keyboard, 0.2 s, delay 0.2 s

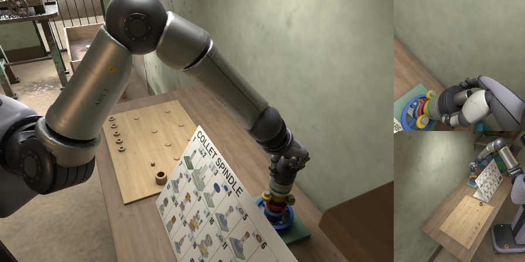R 212 509 484, -1 100 0, 94 1 33, 53, tips 13 6 105, 20 71 105, 6 71 105, -8 34 52. Base. Camera 730, -1 62 78, 100 1 0

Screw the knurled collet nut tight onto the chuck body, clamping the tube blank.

> e17 x15 index 0 -1 0 ring 0 0 -1
